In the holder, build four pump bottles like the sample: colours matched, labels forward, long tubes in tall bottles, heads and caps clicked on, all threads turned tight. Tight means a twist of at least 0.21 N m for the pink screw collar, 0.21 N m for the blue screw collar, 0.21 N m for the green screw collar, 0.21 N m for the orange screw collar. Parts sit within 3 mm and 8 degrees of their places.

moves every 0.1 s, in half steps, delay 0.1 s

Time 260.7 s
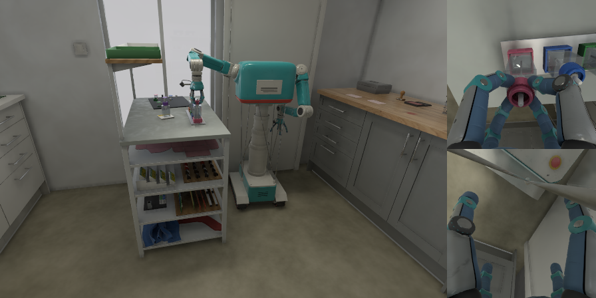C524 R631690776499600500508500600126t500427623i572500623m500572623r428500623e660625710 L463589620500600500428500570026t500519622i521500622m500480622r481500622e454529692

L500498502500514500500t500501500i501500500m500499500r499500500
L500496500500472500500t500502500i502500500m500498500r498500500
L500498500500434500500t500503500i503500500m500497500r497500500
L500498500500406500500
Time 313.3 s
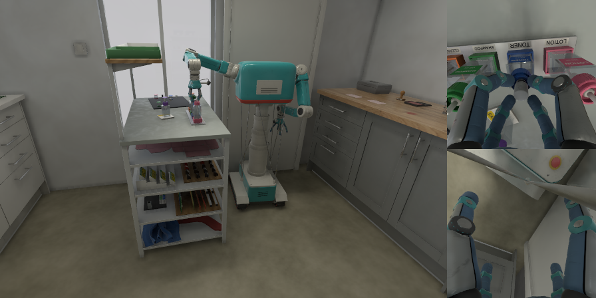C524 R631690776499600500508500600126t500427623i572500623m500572623r428500623e660625710 L458590639500600500582500442026t500519623i521500623m500480623r480500623e443530710

Lt500496500i496500500m500505500r505500500
Lt500495500i495500500m500505500r505500500
Li495500500m500505500r505500500
Lt500501500i495500500m500501500r505500500
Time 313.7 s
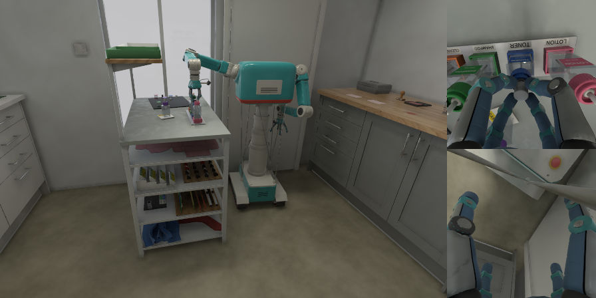C524 R631690776499600500508500600126t500427623i572500623m500572623r428500623e660625710 L458590639500600500582500442016t500514623i516500623m500485623r485500623e443530710

Lt500496498i495500498m500507497r506500497
Lt500487493i483500490m500519489r517500489
Lt500479487i473500481m500528480r527500480
Lt500478486i471500478m500531477r529500478
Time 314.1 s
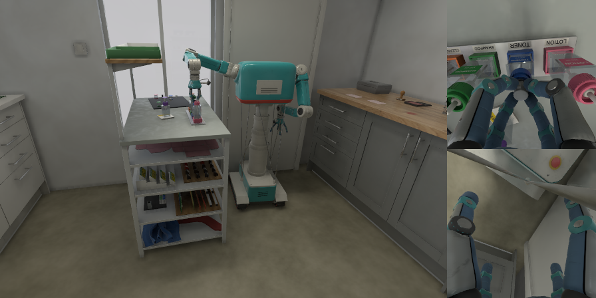C524 R631690776499600500508500600126t500427623i572500623m500572623r428500623e660625710 L458590639500600500582500442012t500513623i514500623m500487623r488500623e443530710

L502498500500506504500m500530478
L502498500499514508500t500480487
L502496500499518508500
L500498500499518508500
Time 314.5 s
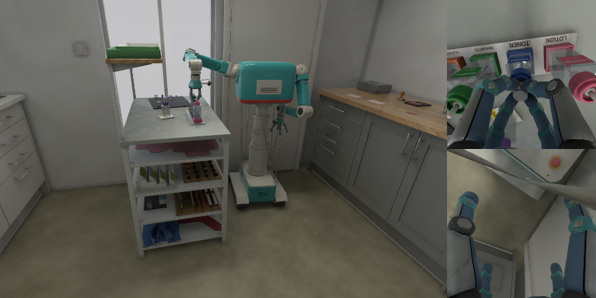C524 R631690776499600500508500600126t500427623i572500623m500572623r428500623e660625710 L458590639496600499578502437011t500512622i513500622m500487623r488500622e443530710

L500498500499512506500
Lt500484491i477500486m500524485r522500486
Lt500494497i492500496m500509496r508500496
Lt500501500i501500500m500499500r499500500
Lt500502500i502500500m500498500r498500500
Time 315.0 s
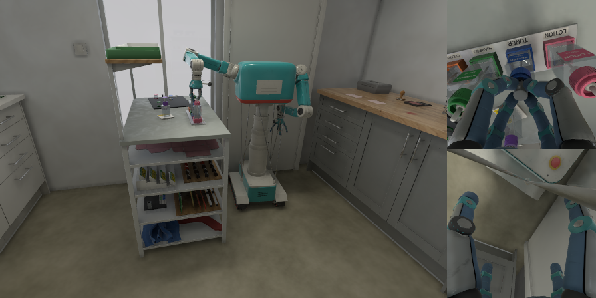C524 R631690776499600500508500600126t500427623i572500623m500572623r428500623e660625710 L458590639493600500573505432013t500513623i514500623m500486623r488500623e444530709

Lt500503500i503500500m500497500r497500500
Lt500504499i503500499m500497499r497500499
Lt500508500i508500500m500492500r491500500
Lt500507500i507500500
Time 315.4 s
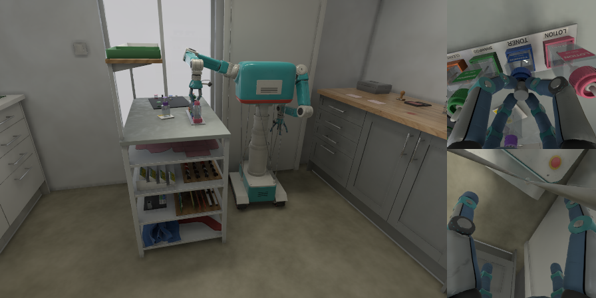C524 R631690776499600500508500600126t500427623i572500623m500572623r428500623e660625710 L458590639493600500573505432023t500518622i519500623m500482623r483500622e444530709

hold
Lt500502500
hold
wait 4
L500498500501500492500
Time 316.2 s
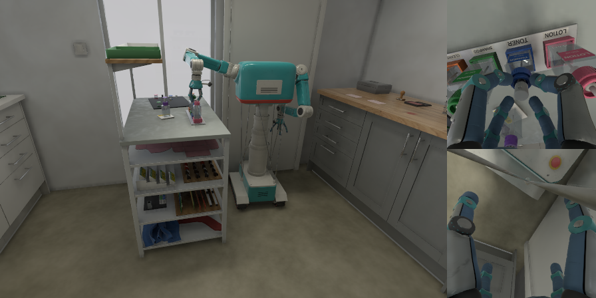C524 R631690776499600500508500600126t500427623i572500623m500572623r428500623e660625710 L458590639493600500573505432033t500523623i524500623m500476623r477500623e444530709

L498498500501500486500
L498498500499500490500
L500496500498500496500
hold
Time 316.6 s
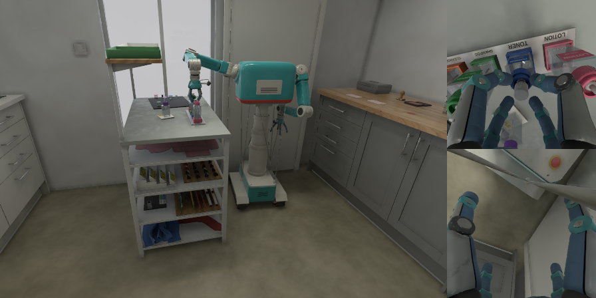C524 R631690776499600500508500600126t500427623i572500623m500572623r428500623e660625710 L458590639500600500573500432033t500523623i524500623m500476623r477500623e443530710

hold
L498474504
L493450513500498500500t500505500i504500500m500495500r495500500
L480434536t500508500i507500500m500493500r493500500
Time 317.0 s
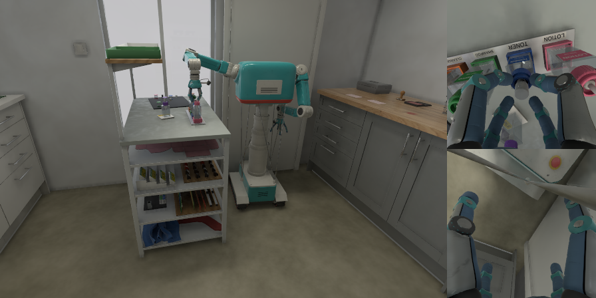C524 R631690776499600500508500600126t500427623i572500623m500572623r428500623e660625710 L458588639500600500573500432033t500523623i524500623m500476623r477500623e443530710

L468434559500496502500
L456446582500496502500
L448462597502496500500
L444480603e475540594
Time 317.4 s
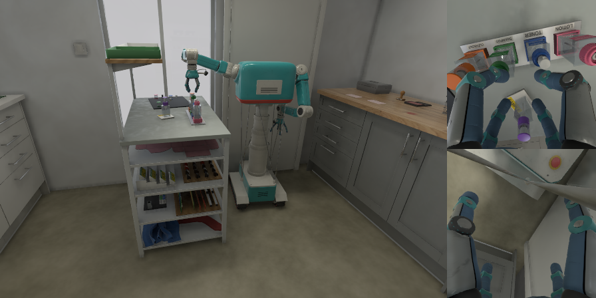C524 R631690776499600500508500600126t500427623i572500623m500572623r428500623e660625710 L452575651499600499575500434047t500531623i530500623m500470623r470500623e439531722

L442494605502498500500e481548597
L444508605502498498500e492536602
L443514607e506512605
L446520605e521484613
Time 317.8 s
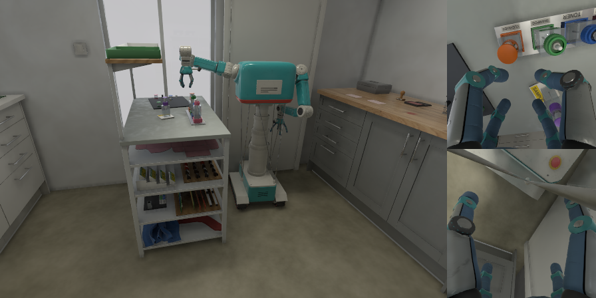C524 R631690776499600500508500600126t500427623i572500623m500572623r428500623e660625710 L439574674500600500576500435048t500531623i531500623m500470623r470500623e435540744

L446524603e530478605
L446528603e531496593
L446532601
L448536601500502500500
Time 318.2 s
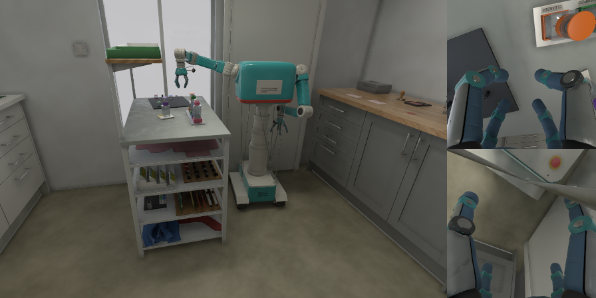C524 R631690776499600500508500600126t500427623i572500623m500572623r428500623e660625710 L427579697500600500576500435048t500531623i531500623m500470623r470500623e441538767

L448536601
L448536601
L448538599500502500500
L448538599
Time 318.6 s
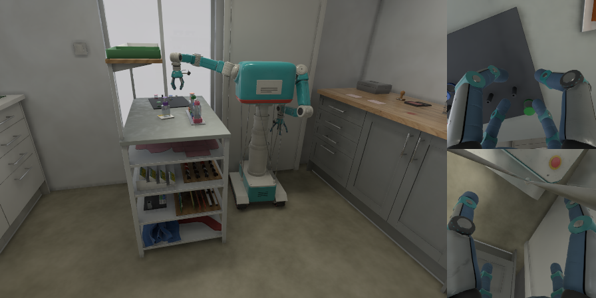C524 R631690776499600500508500600126t500427623i572500623m500572623r428500623e660625710 L414589722500600500575500434048t500531623i531500623m500470623r470500623e451544786

L448538601
L448538601500502500500
L448538599
L450538600502502502500
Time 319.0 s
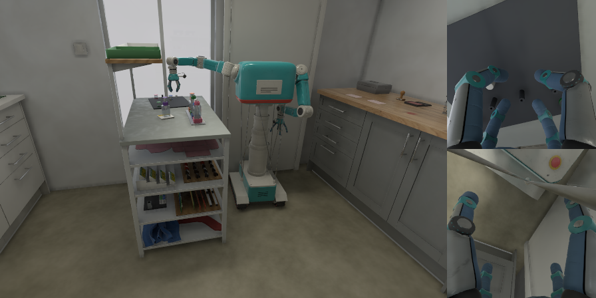C524 R631690776499600500508500600126t500427623i572500623m500572623r428500623e660625710 L404596741501600499575499433048t500531623i531500623m500470623r470500623e456548793

L451536596502502502500
L460528579
L471520555500502500500
L485510529
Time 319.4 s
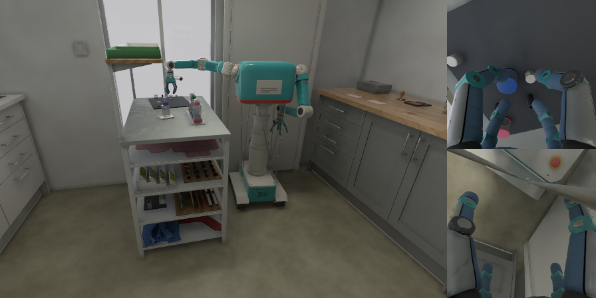C524 R631690776499600500508500600126t500427623i572500623m500572623r428500623e660625710 L394604761500600499574499432048t500531623i531500623m500470623r470500623e458552796

hold
L500498500
hold
L500500500
L500510498
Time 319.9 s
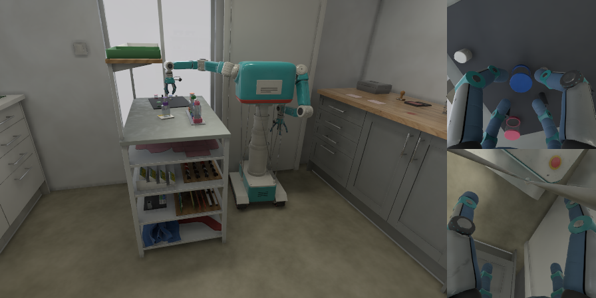C524 R631690776499600500508500600126t500427623i572500623m500572623r428500623e660625710 L392606765500600499573499432048t500531623i531500623m500470623r470500623e458553796

L500522498
L500528500
L500528500
L500516500
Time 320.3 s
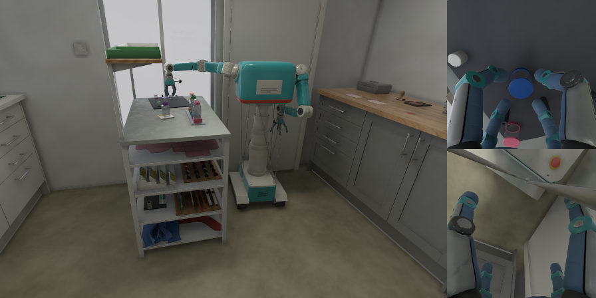C524 R631690776499600500508500600126t500427623i572500623m500572623r428500623e660625710 L392610765500600499573500432048t500531623i531500623m500470623r470500623e458555796

Lt500497500i496500500m500505500r504500500e500512500
Lt500496500
Lt500496500i496500500m500506499r504500500
Lt500496500i496500500m500506499r505500500
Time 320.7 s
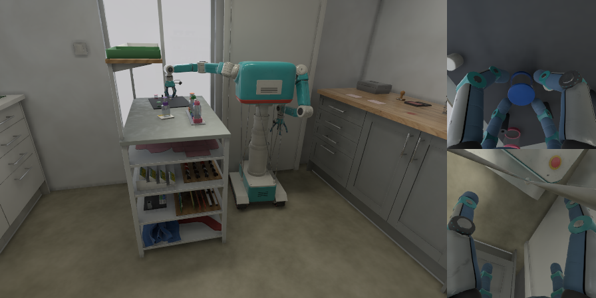C524 R631690776499600500508500600126t500427623i572500623m500572623r428500623e660625710 L392613765500600499573500432043t500529623i528500623m500472623r472500623e458558796

Lt500496500i496500500m500505500
Lt500496500i496500500m500504500r505500500
Lt500496500i496500500m500504500r505500500
Lt500496500i496500500m500505500r505500500
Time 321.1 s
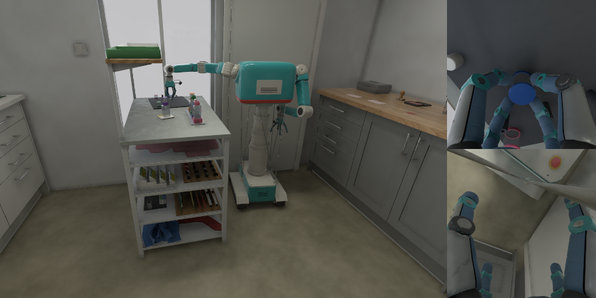C524 R631690776499600500508500600126t500427623i572500623m500572623r428500623e660625710 L392613765500600499573500432032t500524623i524500623m500478623r477500623e458557796

Lt500501500i496500500m500499500r500500499
Lt500496499i495500498m500506498r506500498
Lt500487494i482500491m500519490r520500490
Lt500478489i472500483m500530482r530500482
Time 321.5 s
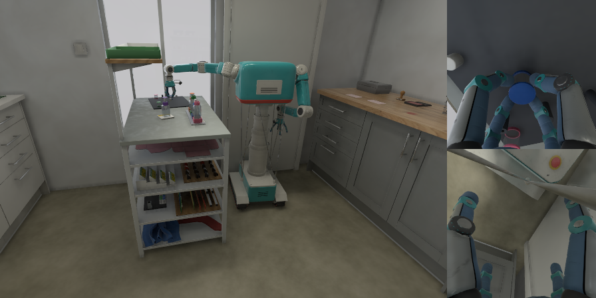C524 R631690776499600500508500600126t500427623i572500623m500572623r428500623e660625710 L392613765500600499573500432029t500522623i521500623m500480623r478500623e458557796

L502496498t500483491i477500487m500524486r525500486
L505478492i478500488m500522488r524500487
L508456481r523500488
L519440454
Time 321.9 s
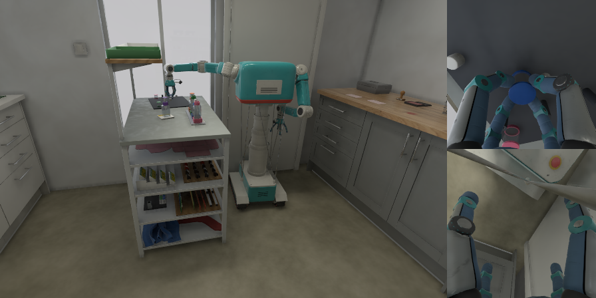C524 R631690776499600500508500600126t500427623i572500623m500572623r428500623e660625710 L393610764500600499573500432027t500522623i520500622m500481622r480500622e459557796

L529434430
L536434415
L539436409
L539440405
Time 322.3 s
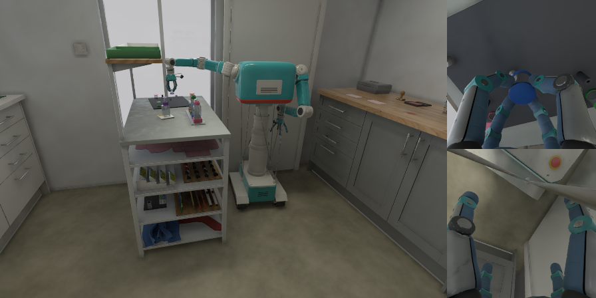C524 R631690776499600500508500600126t500427623i572500623m500572623r428500623e660625710 L399596749500600500573500432027t500522623i520500622m500481622r480500622e457549794

L541442404500500500500
L544450402
L544456400
L544464396500502500500
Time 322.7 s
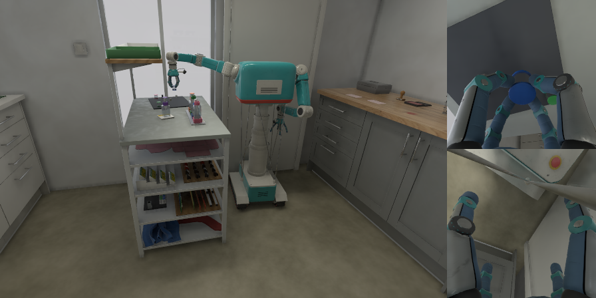C524 R631690776499600500508500600126t500427623i572500623m500572623r428500623e660625710 L408585728500600500573500432027t500522623i520500622m500481622r480500622e452543787

L546472394
L548478394
L546482394500502498500
L549486392
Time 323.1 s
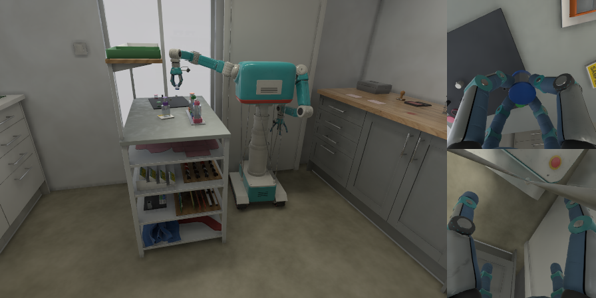C524 R631690776499600500508500600126t500427623i572500623m500572623r428500623e660625710 L420579702500600501572500431027t500522623i520500622m500481622r480500622e443536770

L549488392500502500500e472488415
L550490394t500483491i478501488r523501488e476492411
L550492394i478501488r523501488
L552492395498500500500i478501488r523501488
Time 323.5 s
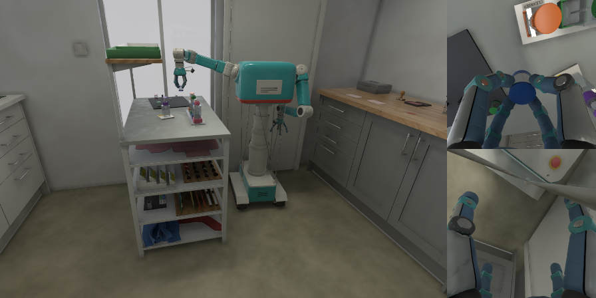C524 R631690776499600500508500600126t500427623i572500623m500572623r428500623e660625710 L430577682500600501572501430027t500522622i520500622m500481622r480500622e438534755

L554494397i478502488r523502488
L556498397i478502488r523502488
L558500399i478502488r523502488
L560504401498498500500i478502488r523502488
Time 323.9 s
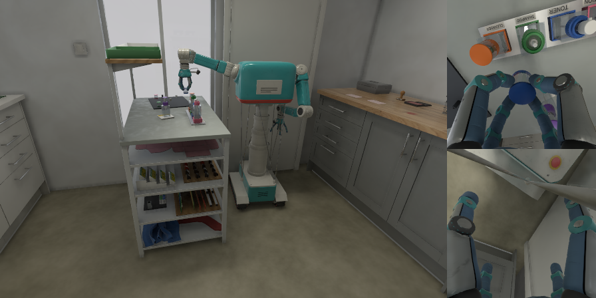C524 R631690776499600500508500600126t500427623i572500623m500572623r428500623e660625710 L443577656500600501572500430027t500522622i520500622m500481622r480500622e438531728

L559508407498496500500i478502488r523502488
L552508425i478502488r523502488
L537506447i477502488r523502488
L519502474i477502488r523502488
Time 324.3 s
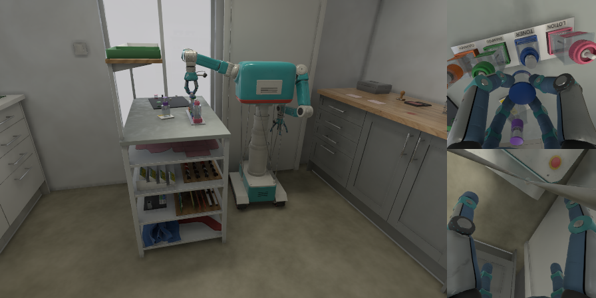C524 R631690776499600500508500600126t500427623i572500623m500572623r428500623e660625710 L453579641501600500573500432027t500522622i520500622m500481622r480500622e442530714

L505500492i478502488r523502488
L500498500500498500500i478502488r523502488
Li478502488r523502488
Li477502488r523502488
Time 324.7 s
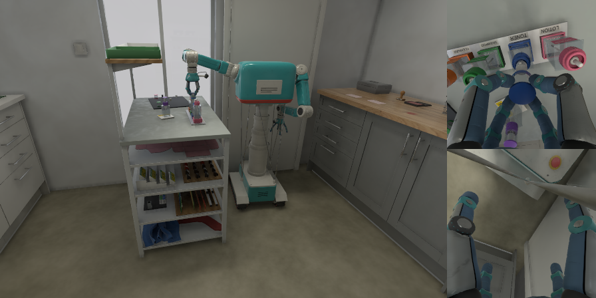C524 R631690776499600500508500600126t500427623i572500623m500572623r428500623e660625710 L455579639501600500573500432027t500522622i520500622m500481622r480500622e443531710

L502500500i477502488r523502488
L512506503498500500500i478502488r523502488
L520514504i478503488r523503488
L514526503498500500500i477503488r523503488
L506534501i477503488r523503488
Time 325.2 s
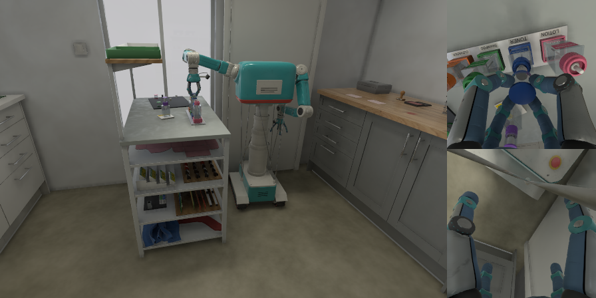C524 R631690776499600500508500600126t500427623i572500623m500572623r428500623e660625710 L457581639501600499573499432027t500522622i520500622m500481622r480500622e443531711

L500532500t500482491i477503488r523503488
L500528500i478503488r523503488
L502526500i477503488r523503488
L502524500i477503488r523503488
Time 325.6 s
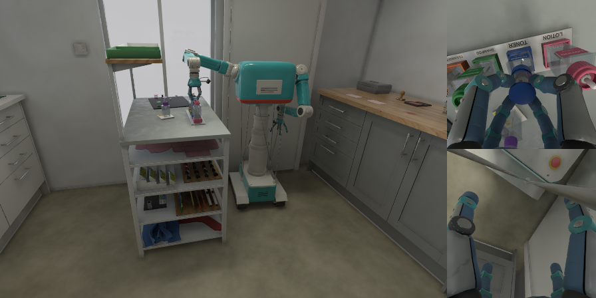C524 R631690776499600500508500600126t500427623i572500623m500572623r428500623e660625710 L458588639501600499573499432027t500522622i520500622m500481622r480500622e442532711

L500524500t500480490i475503486m500525486r526503486
L498520500t500479489i472500483m500529482r530500482
L498512500t500477487i469500480m500531479r532500478
L500502500r532500479
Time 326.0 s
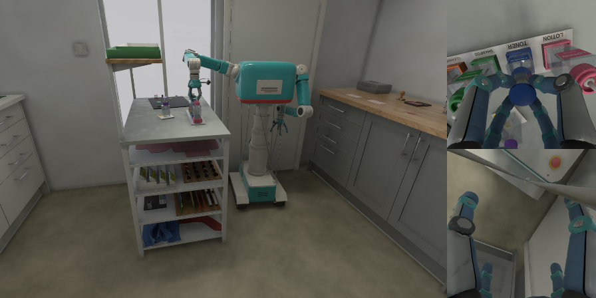C524 R631691776499600500508500600126t500427623i572500623m500572623r428500623e660625710 L458589639501600498573498432026t500521622i520500621m500482622r480500622e442532711

L500494500i470500481
L500486500
L500486500t500479489i472500484m500528483r529500483
Lt500484492i478500488m500522488r523500487
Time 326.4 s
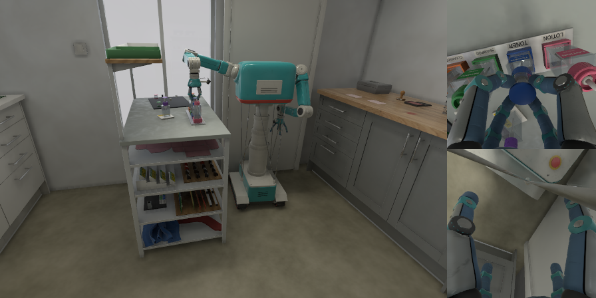C524 R631690776499600500508500600126t500427623i572500623m500572623r428500623e660625710 L458587639501600499573499432026t500521622i520500622m500482622r480500622e442532711

hold
Li477500488
L500498500t500483492
L500502500
L500508500t500487494i482500491m500518491r518500491
Lt500495499i494500498m500506498r506500498
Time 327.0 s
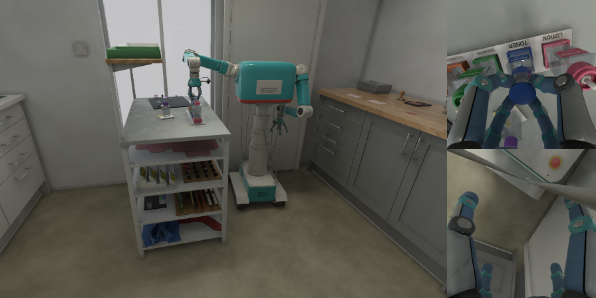C524 R631690776499600500508500600126t500427623i572500623m500572623r428500623e660625710 L458588639501600499573499432027t500522622i520500622m500482622r480500622e442531711

Lt500501500i501500500m500499500r499500500
Lt500502500i502500500m500498500r498500500
Lt500503500i503500500m500497500r497500500
Lt500504500i504500500m500497500r497500500
Lt500506500i507500500m500491500r493500500
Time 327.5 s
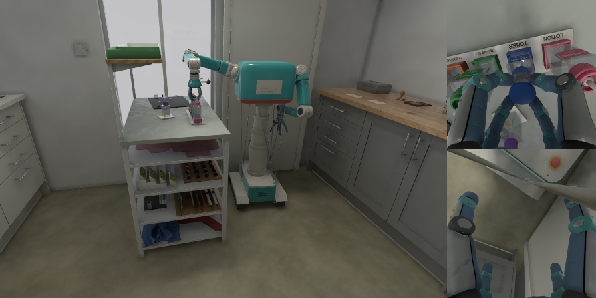C524 R631690776499600500508500600126t500427623i572500623m500572623r428500623e660625710 L458588639501600499574499432032t500525623i523500622m500479623r477500623e442532711

Lr493500500
hold
hold
Li502500500
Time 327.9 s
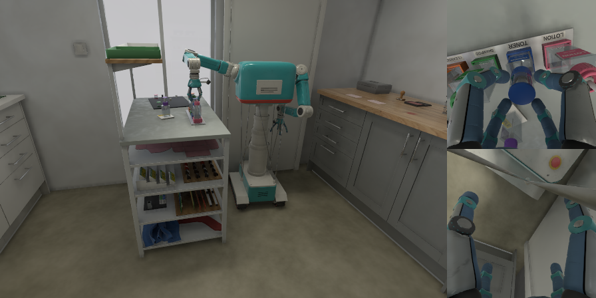C524 R631690776499600500508500600126t500427623i572500623m500572623r428500623e660625710 L458588639501600499573499432046t500530623i529500622m500471623r471500623e442532711

hold
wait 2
L500494500
L500474502
L497452506t500496500i497500500m500503500r504500500
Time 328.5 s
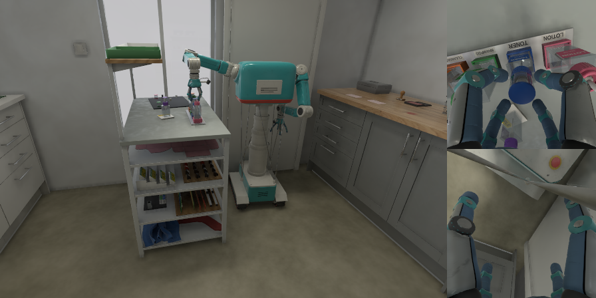C524 R631690776499600500508500600126t500427623i572500623m500572623r428500623e660625710 L458586639501600499574499432047t500530623i531500622m500470623r470500623e442531711

L490440523500498500500m500504500
L482438542500494500500t500496500i496500500r504500500
L467450567502492500500t500496500i497500500m500504500r504500500
L455464586502492500500i497500500
